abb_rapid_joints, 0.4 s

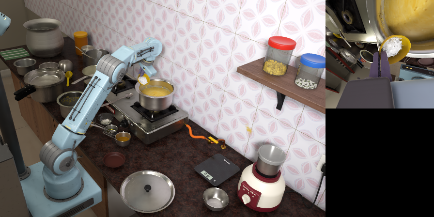R joints -7 40 18 60 -14 89 -11, 644 242 314, -2 41 -91, 4 -91 -41, 3. Torso joints 519. Base. Camera -242 -935 1061, 56 62 -55, 77 -64 6
MoveAbsJ [-7.0,39.8,17.6,60.1,-13.7,88.9,-11.5], vmax, fine, tool0;
g_MoveTo 3.0;
Set_torso [519.3];
Set_base [0.0,0.0,0.0];

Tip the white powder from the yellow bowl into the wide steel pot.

MoveAbsJ [5.1,46.4,27.7,57.9,6.2,83.1,-19.3], vmax, fine, tool0;
g_MoveTo 0.3;
Set_base [0.0,0.2,0.0];
